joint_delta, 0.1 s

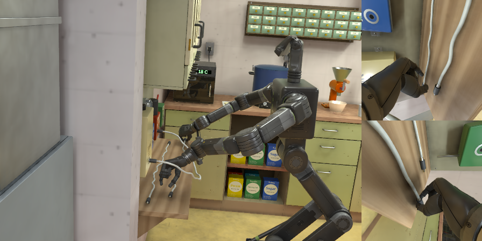R joints 52 55 -77 86 9 -67 43, 527 -468 17, -1 -68 -73, 100 -2 0, 5, tips 15 33 124, 16 60 126, 7 45 62, -10 43 56, -22 42 51. L joints 68 45 -94 92 12 -65 40, 576 307 49, 24 63 -74, -94 35 0, 15, tips 15 -26 124, 15 -68 126, 7 -44 74, -10 -41 66, -21 -39 59. Torso joints 298. Base. Camera 457 2012 794, 4 -97 -25, -100 -6 6

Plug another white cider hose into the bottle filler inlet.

R500500500500500500500495t501515495i502486495m500500500r500500500l500500500 L513499493505512496467501t500500500i499499500m499500500r500500500l500500500 B500500500
